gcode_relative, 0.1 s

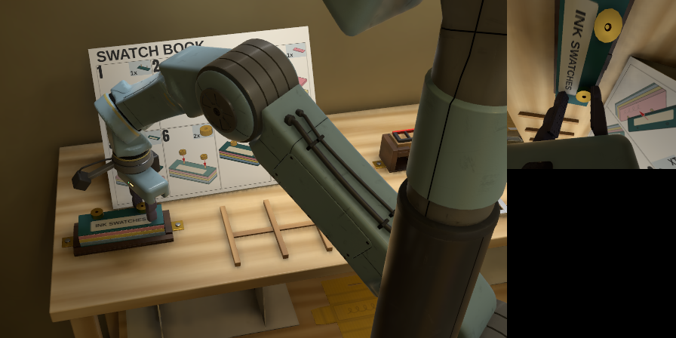R 567 362 52, 0 1 -100, 88 47 0, 36. Base. Camera -272 338 763, 77 -17 -62, -22 -98 0

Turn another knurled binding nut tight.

G91 G1 X0.3 Y0.3 Z2.0
